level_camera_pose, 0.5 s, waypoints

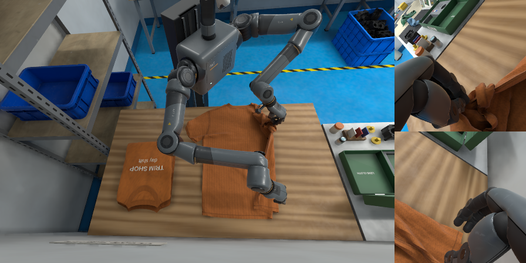R 248 825 142, -8 100 3, 96 8 -25, 40, tips 17 19 124, 26 75 125, 6 75 124, -15 75 121. L 349 863 516, -1 100 1, -93 -1 37, 0, tips 17 -52 118, 24 -56 124, 6 -59 125, -13 -52 121. Base. Camera 957, -7 87 48, 100 8 0
R562706286492600503596508475040t500500500i500500500m500500500r500500500 L587716379499600501407499537000t500500500i500500500m500500500r500500500 B500500500

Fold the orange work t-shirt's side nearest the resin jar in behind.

L574714379497600501404497527000t505478487i498521490m500514494r500499500
